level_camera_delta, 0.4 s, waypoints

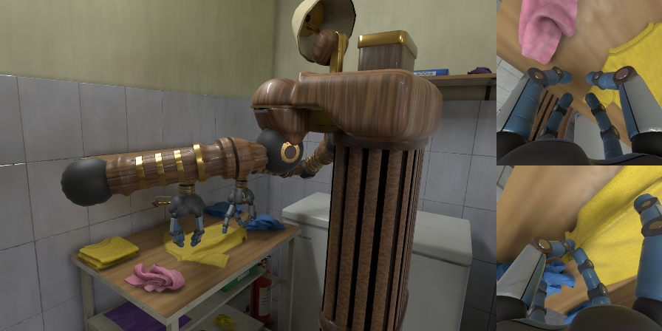R -23 515 1324, 0 100 0, -80 0 60, 0, tips 0 -23 181, 116 0 176, 2 -5 175, -116 0 177. L -213 464 1015, 1 100 0, -81 1 59, 40, tips 0 30 178, 30 0 179, 0 -30 179, -29 0 179. Base. Camera 592, 0 17 98, 100 -3 0

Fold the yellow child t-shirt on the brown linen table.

R498488502501499500500t500529482i500500500m498473478r499500499 L500500499500501500501i500500500m500500501r500500501 B500500500
